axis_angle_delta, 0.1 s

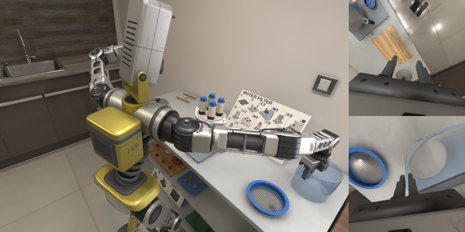R 440 -614 114, 0 0 -100, 85 -52 0, 9. L 402 257 353, 0 -1 -100, -48 88 -1, 50. Base. Camera -381 -483 767, 69 50 -53, 60 -80 3

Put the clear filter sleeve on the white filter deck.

right position: 0.0 0.0 0.0; gripper: 0.0
base: 0.0 0.0 0.0
